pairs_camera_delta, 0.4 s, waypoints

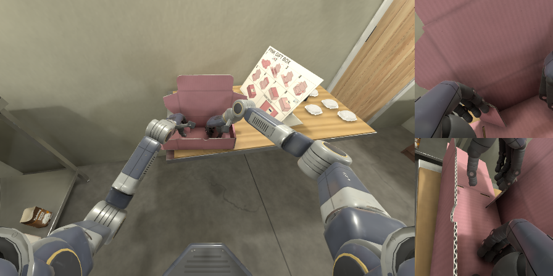R 33 -9 774, 0 66 75, -87 -37 32, 25, tips 15 26 124, 21 67 125, 4 67 125, -13 67 122, -27 69 109. L -109 -43 743, 22 40 89, 8 90 -42, 47, tips 15 -16 125, 21 -77 125, 4 -79 126, -12 -77 121, -27 -79 109. Base. Head 0 49. Camera 1366, 0 -66 -75

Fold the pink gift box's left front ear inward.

R: position x=+1 y=+6 z=+7 rotation rx=+0.0 ry=-0.3 rz=+0.0 grip=-4 thumb thumb_x=-1 thumb_y=+4 thumb_z=+0 index index_x=+0 index_y=-1 index_z=+0 middle middle_x=+0 middle_y=+0 middle_z=+0 little little_x=+0 little_y=+0 little_z=+0 | L: position x=-29 y=+12 z=-74 rotation rx=-0.7 ry=-0.2 rz=+0.5 grip=+24 thumb thumb_x=+0 thumb_y=+12 thumb_z=+0 index index_x=+0 index_y=-13 index_z=+0 middle middle_x=+0 middle_y=-11 middle_z=+0 ring ring_x=+0 ring_y=-13 ring_z=+0 little little_x=+0 little_y=-11 little_z=-1 | base forward=+0 left=+0 turn_left=+0.0 | head pan=+0.6 tilt=+0.0
